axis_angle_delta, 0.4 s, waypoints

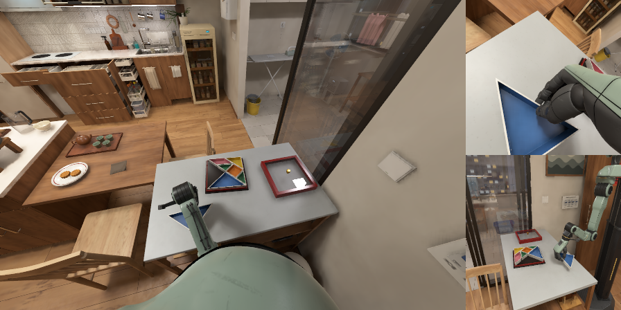R 410 299 78, -23 -10 -97, 87 42 -25, 0, tips 19 47 148, 30 64 150, 8 65 149, -13 50 69. Base. Camera 108 16 848, 68 14 -72, 20 -98 0

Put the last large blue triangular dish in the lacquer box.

position: 4.1 -0.2 1.0; rotation: 0.00 0.01 1.00 13.2; gripper: 0.0; thumb: 0.3 2.4 -0.9; index: -0.2 -1.3 -0.5; middle: -0.1 -0.9 -0.4; ring: 0.0 0.2 -0.1
base: 0.0 0.0 0.0
